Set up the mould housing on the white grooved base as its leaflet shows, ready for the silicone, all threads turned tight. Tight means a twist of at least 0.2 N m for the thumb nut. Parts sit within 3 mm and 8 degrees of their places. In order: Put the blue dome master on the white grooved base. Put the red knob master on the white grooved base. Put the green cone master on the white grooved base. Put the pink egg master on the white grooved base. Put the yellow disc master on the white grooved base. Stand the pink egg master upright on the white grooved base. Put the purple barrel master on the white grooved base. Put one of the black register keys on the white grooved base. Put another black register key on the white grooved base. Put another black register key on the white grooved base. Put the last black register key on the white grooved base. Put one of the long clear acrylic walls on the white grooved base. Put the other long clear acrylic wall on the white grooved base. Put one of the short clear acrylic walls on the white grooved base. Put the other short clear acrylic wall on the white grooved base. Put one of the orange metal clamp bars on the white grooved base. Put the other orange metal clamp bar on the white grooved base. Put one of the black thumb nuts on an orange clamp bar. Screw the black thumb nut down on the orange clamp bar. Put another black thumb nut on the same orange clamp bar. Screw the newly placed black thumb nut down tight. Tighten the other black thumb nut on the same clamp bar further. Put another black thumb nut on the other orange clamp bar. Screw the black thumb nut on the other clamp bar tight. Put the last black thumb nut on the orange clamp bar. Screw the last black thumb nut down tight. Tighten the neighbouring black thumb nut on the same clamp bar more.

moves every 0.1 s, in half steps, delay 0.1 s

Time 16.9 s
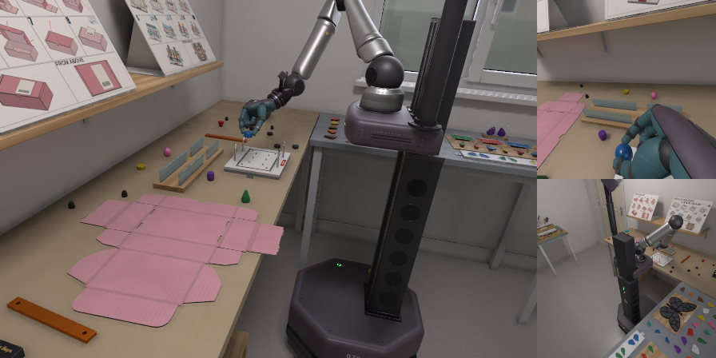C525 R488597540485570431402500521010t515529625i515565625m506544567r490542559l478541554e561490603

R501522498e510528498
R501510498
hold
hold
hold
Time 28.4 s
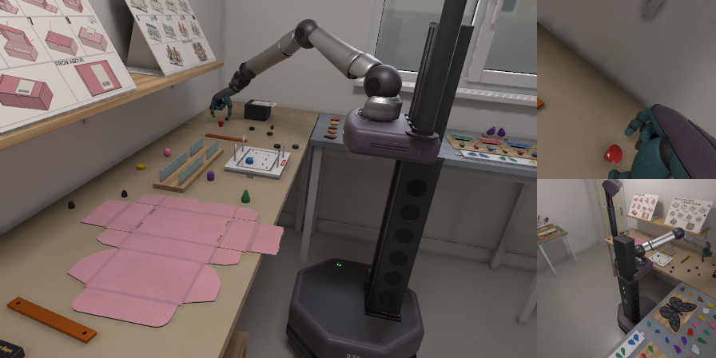C525 R452617658500600500402500522033t515513624i516579625m507544574r490540566l478539559e535521603

R501524498t499505500
R501528498t499504500i499496500
R501524498t500504500i500496500
R501518498t500504500i500496500
R501510498t500504500i500496500
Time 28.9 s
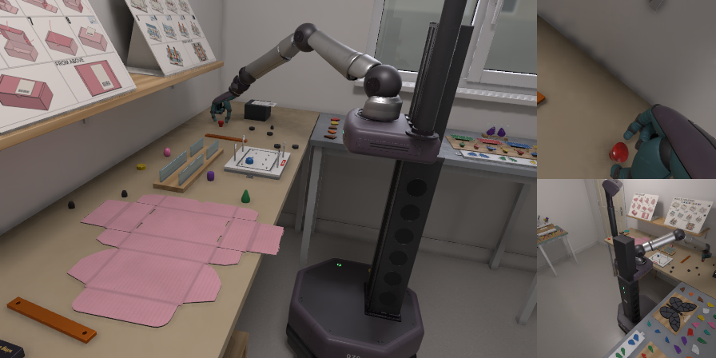C525 R452622658501600500402501522023t515520624i515572625m507544574r490540566l478539559e534524604

R501504498t500504500i500496500
Rt500504500i500496500
Rt500504500i500496500
Rt500504500i500496500
Rt500504500i500496500
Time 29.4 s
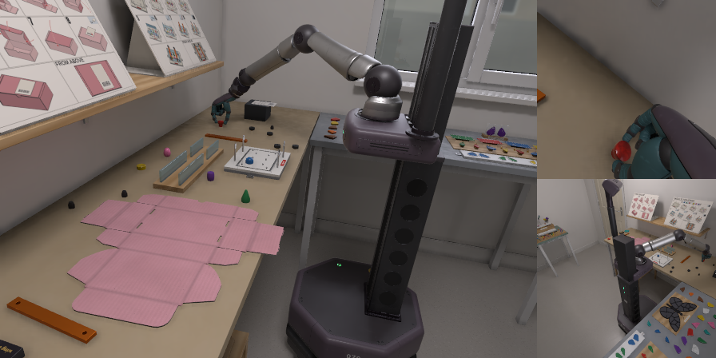C525 R452623658500600500402500522015t515526625i515567625m507544574r490540566l478539559e534525604

Rt500501500i500499500
Rt500505499i500496499
R504490497500502500500t500509498i501491498m500500497r500500497l501501498
R505474496t501511497i502489497
R510458480499508502500m500500497r500500497l501501497
R520450456500512500500t501512497i501488497m500500497r500500497
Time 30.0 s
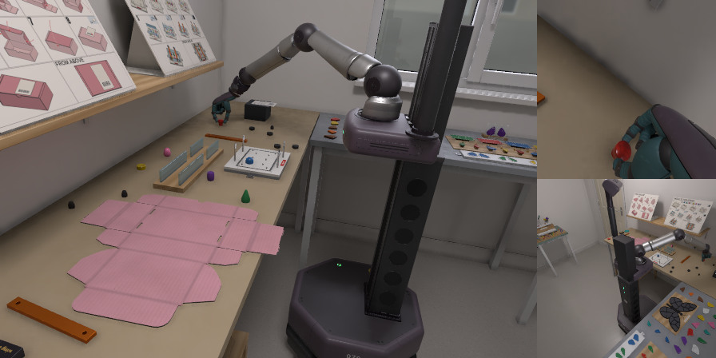C525 R452621658500600500403500523012t515528624i516565625m507544571r490540563l479540557e534524604

R534452425500518500500m500500497l500500498e511400452
R547462400500520500500m500500497r500500497l500500498e516392443
R555474384500524500500m500500497l500500498
R560482380500526500500m500500497r500501497l500501498
R560484376501526498500
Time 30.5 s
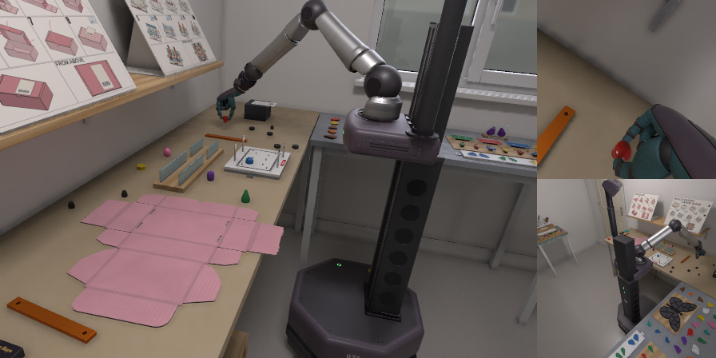C525 R461613639499600500408499538012t515527624i515565625m507544566r490541559l478540554e539500592

R560486376499524497500m500500497r500501498l500501498
R560486376499524497500
R560488376498524499500
R560488376500526500500m500501499r500501499l500500499
R560488376500526500500
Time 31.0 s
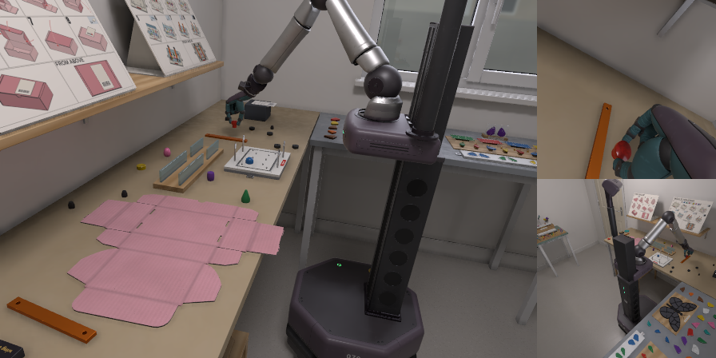C525 R471610616500600500415500553012t515527624i515565625m507544563r490542557l478541552e542488581

R559486377500526500500
R561486378499526497500e509458408
R561486378499526497500e510462411
R561488378499524497500e515466415
R560492380500524500500e514474421
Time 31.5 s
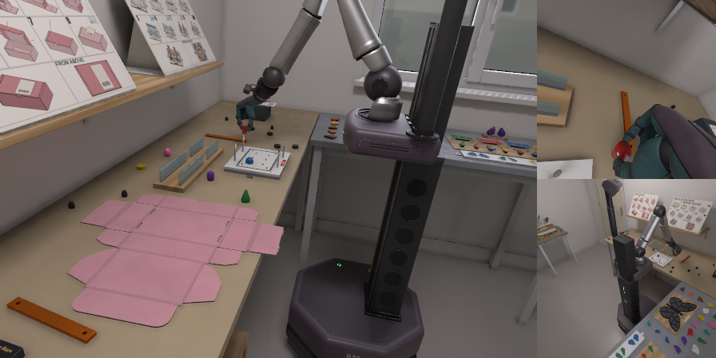C525 R484607587500600500428500569013t515527624i515565625m507545562r490542556l478541551e545477560

R556498387500524500500e512482434
R549510401500522500500
R540526424501518498500
R526540450499512497500
R516542474
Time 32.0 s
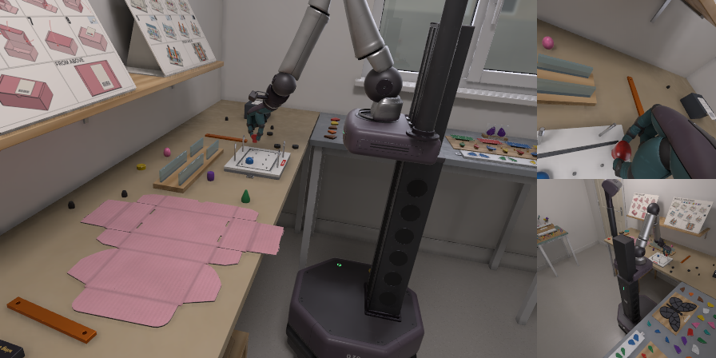C525 R494610568500600500439500579013t515527624i515565625m507545562r490542556l478541551e544476550

R506534489
hold
R502508501
hold
hold
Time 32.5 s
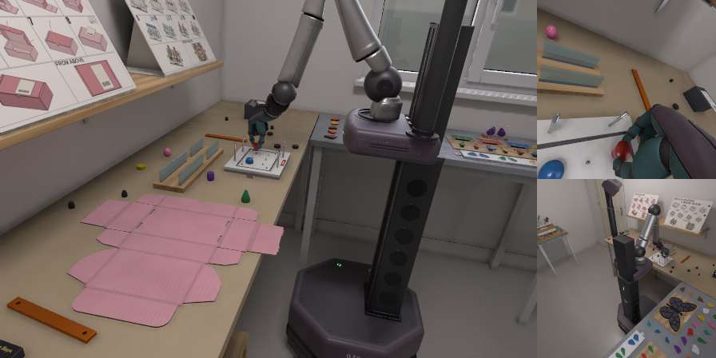C525 R494614566501600500439501580013t515528624i515565625m507545562r490542556l478541551e540479550

hold
hold
hold
R503498504
R502498505499502502500
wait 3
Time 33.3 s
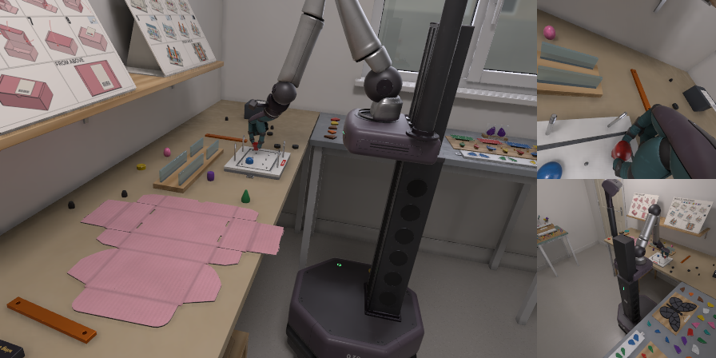C525 R494614567500600499440500580013t515528624i515565625m507545562r490542556l478541551e540479551

R500504500505500496500
R501510498506500492500
R501514498
R503516499
R504514502501500498500t500512497r499501499
R502512501
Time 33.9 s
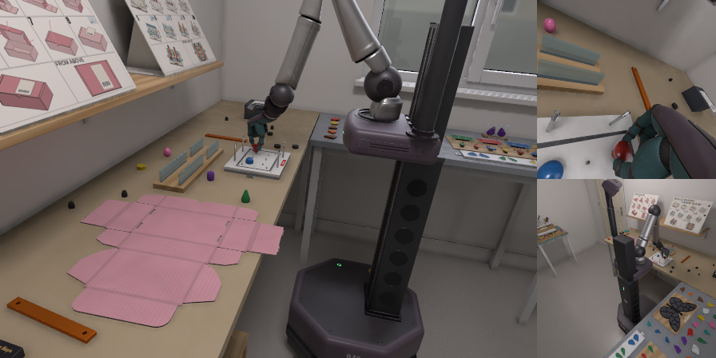C525 R494617567504600502440500580013t515528624i515565625m507545562r490542556l478541551e537481550

R502508501
R502506501
hold
hold
hold
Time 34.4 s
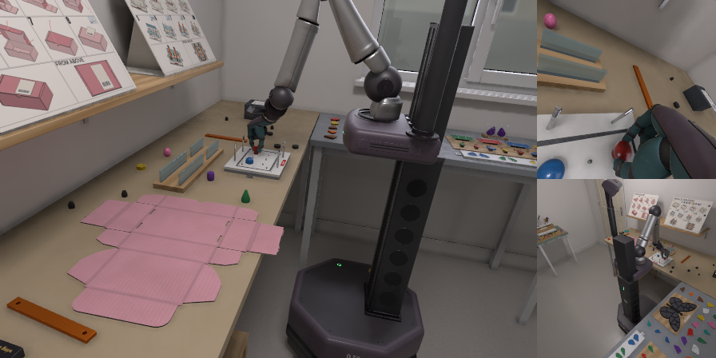C525 R494618567504600502440500580012t514528624i515565625m507545562r490543556l478541551e536482550

Rt500506499i501494499
Rt500499500i500499500
Rt500498500i500502500
Rt500496500i500504500
Rt500490500i500511500m500499503r500499502l500500501
